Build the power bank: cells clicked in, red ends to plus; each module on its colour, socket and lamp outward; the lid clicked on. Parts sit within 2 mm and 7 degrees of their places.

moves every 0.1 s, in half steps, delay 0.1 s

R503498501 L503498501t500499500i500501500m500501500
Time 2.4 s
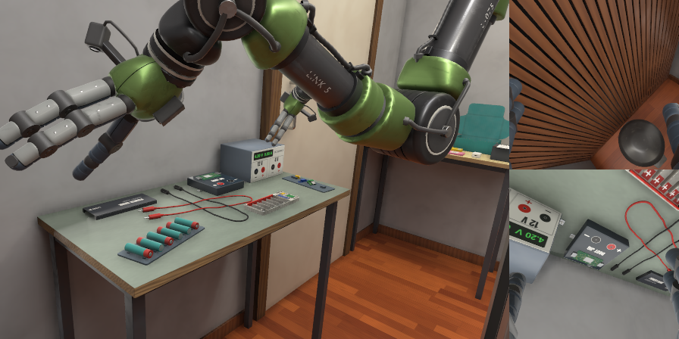C515 R518553548450585513491510401126t500425646i512574647m488574647e628528511 L450528345430563468494540591126t500575645i512426647m488426647e558520388

R513502512496512502500 L508500516502502499500t500491500i500509500m500509500
R531506529489530505500 L516506541503506496500t500488500i500512500m500512500
R558512556479558511500 L527512580505512493500t500489500i500511500m500511500
R584518581469586518500 L539520617509518491500t500489500i500511500m500511500
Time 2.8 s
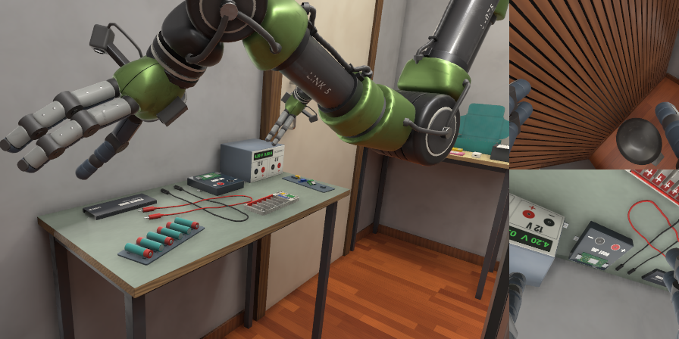C515 R520553550449585515483507402126t500425646i512574647m488574647e628528511 L451528348430564470496539592113t500566646i512436647m488436647e558520389

R604522599463608524500 L548526646511524490500t500489500i500511500m500511500
R616524609459620530500 L555530661512526489500t500489500i500511500m500511500
R622526608457626535500 L559532665512528489500t500489500i500511500m500511500
R625526605456626542500 L561534664512528489500t500496500i500503500m500503500
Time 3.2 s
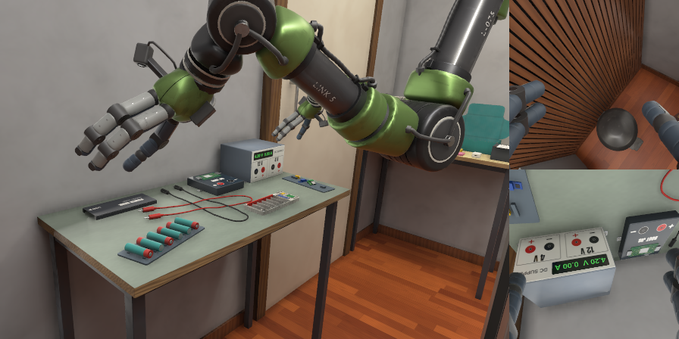C515 R533556563449583524440486421126t500425646i512574647m488574647e631528512 L457532367430569480507535593091t500555646i512446647m488446647e565524396

R629526598458626546500 L564534665514528488500t500481499i500514500m500514500
R630526593457624549500 L566534664515530490500t500499500i500501500m500501500
R631526586457624551500 L569534662515530490500t500482498i500514499m500514499
R632526579456622554500 L574536662514530493500t500505500i500498500m500498500
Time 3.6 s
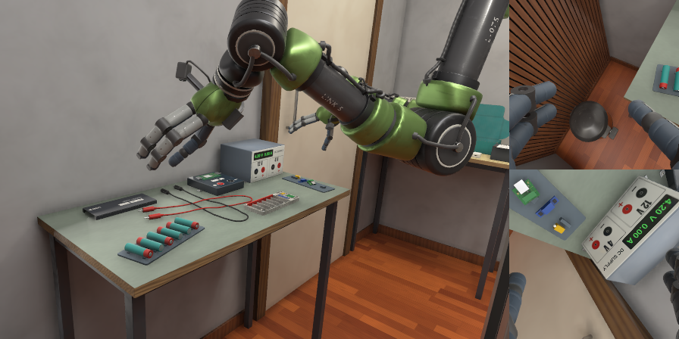C515 R552560579452578539413455481126t500425646i512574647m488574647e637529513 L466538394433574495523527593067t500541646i512457647m488457647e574528404

R635526571455622557500 L577538660514530493500
R636524563457620560500 L581538659515530495500
R636524556458618564500 L583538655515530495500
R635522550460616567500 L587538653516530496500
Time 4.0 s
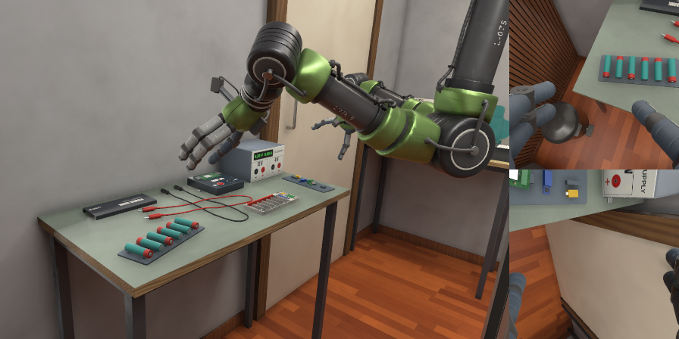C515 R576565593459575552447434553126t500425646i512574647m488574647e644530511 L479545423437576513541518589072t500545646i512456647m488456647e586530410

R637524545460616572500 L591538649517530498500
R637522540463614577500 L597540646517530498500
R637522536467612580500 L601540641518530500500
R637522531470610583500 L608540638519530502500
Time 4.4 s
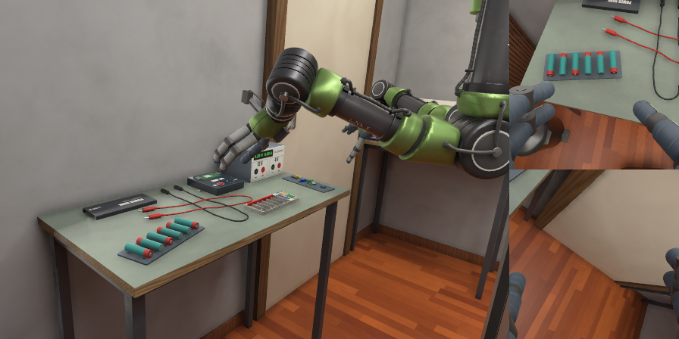C515 R597569601465572560517442580126t500425646i512574647m488574647e650530503 L493551447441576529555511583074t500546646i512455647m488455647e598530411

R635522528471606584500 L613538633520530503500
R632520525476602584500 L620538630518528504500
R616518520481588577500 L622538624518528504500
R595514515487570563500 L622536617519526506500
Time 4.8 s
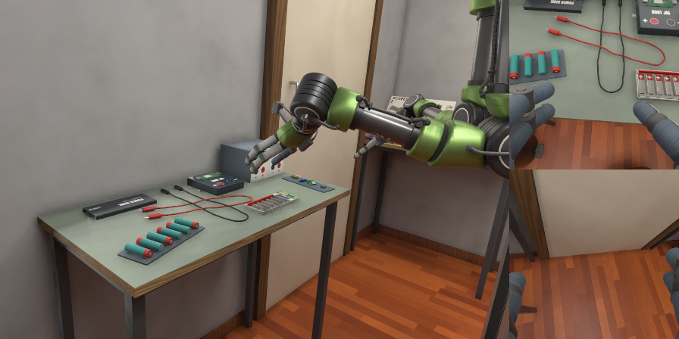C515 R618572606470568567578476558126t500425646i512574647m488574647e648529493 L511557469446571544567504574074t500546646i512455647m488455647e610528407

R564508510492548542500 L612532600516524505500
R536504504 L592526579513520504500
R514502502498512510500 L563518553
R504500500 L534510527505508502500
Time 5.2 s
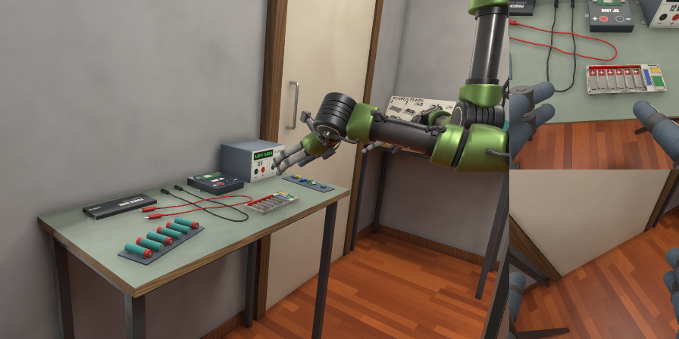C515 R628574607473565571593498537126t500425646i512574647m488574647e644528490 L527561484450566555575501567074t500546646i512455647m488455647e616526398

hold
L504502503503502501500
hold
hold
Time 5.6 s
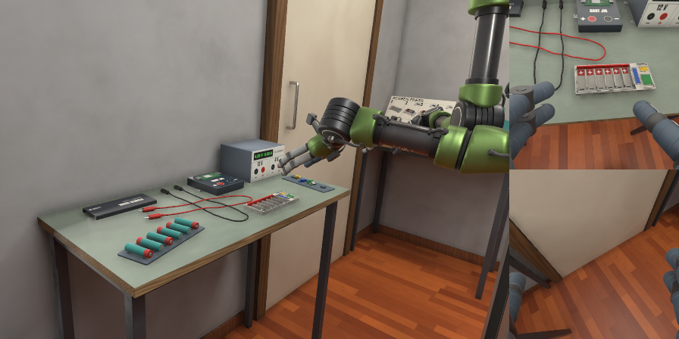C515 R629574607473565571594500535126t500425646i512574647m488574647e644528490 L531563487451565559577500564074t500546646i512455647m488455647e617526396

hold
hold
hold
R501498497
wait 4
B504503497
B511509493
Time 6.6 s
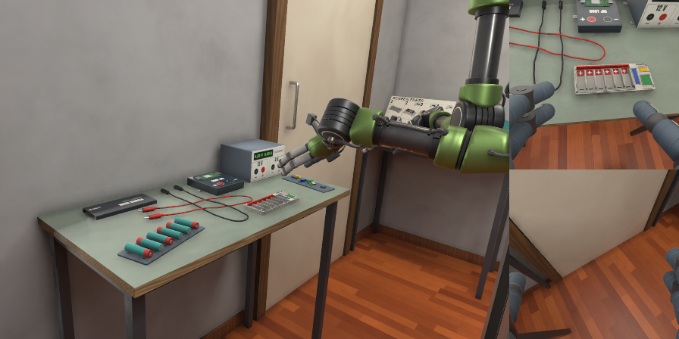C515 R629574607473565571593500536126t500425646i512574647m488574647e644528489 L531563487451564559577500564074t500546646i512455647m488455647e617526396

B519515488
B525520483
R492498498 B532525479
B538531475
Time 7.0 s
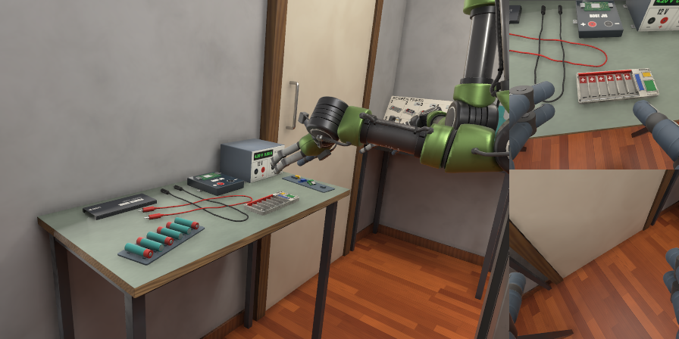C515 R626574606475564572595500533126t500425646i512574647m488574647e637528488 L524562489453564560579500562074t500546646i512455647m488455647e607526396

B544535471
B548537468
B552539466
B554542465
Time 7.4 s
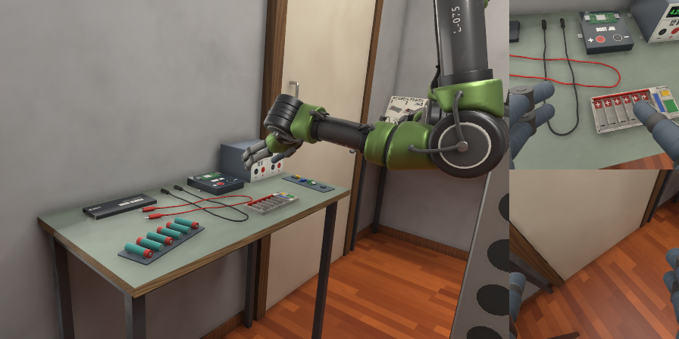C515 R617574603480564574597500526126t500425646i512574647m488574647e618528485 L508563494457564563583500556074t500546646i512455647m488455647e580526395

B556543463
B557544462
B557543462
B556543464
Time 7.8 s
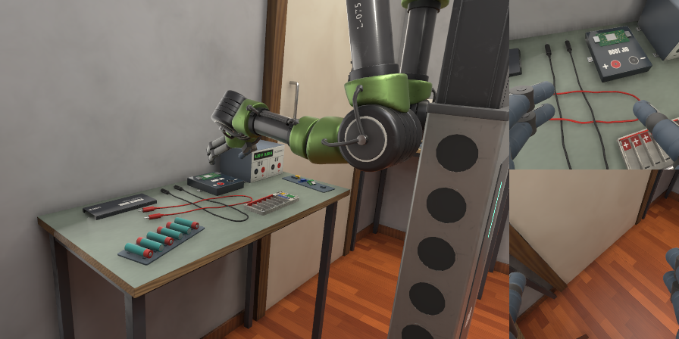C515 R603574601489564576599500514126t500425646i512574647m488574647e592528483 L481563506465564568589500546074t500546646i512455647m488455647e545526398

B553541465
B550539467
B546535470
B541532474
